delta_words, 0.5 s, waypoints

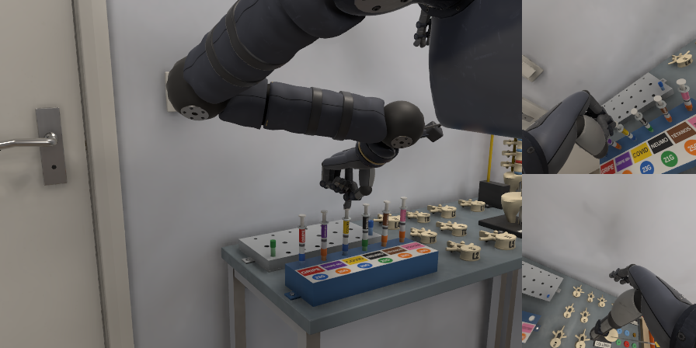R 377 -71 1021, 0 100 0, -31 0 95, 96, tips 15 -12 123, 21 106 124, 4 106 125, -13 107 122, -28 104 102. L 160 241 848, -10 97 22, 45 24 -86, 0, tips 21 -44 80, 18 -45 124, 6 -43 75, -10 -40 66, -22 -38 60. Camera 367, 0 21 98, 100 2 0

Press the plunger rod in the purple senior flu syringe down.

R left 2 away 2 tipaway 0 L left 24 up 19 near 10 tipnear 1t500500500i499498501m500500500r500500500l499500501
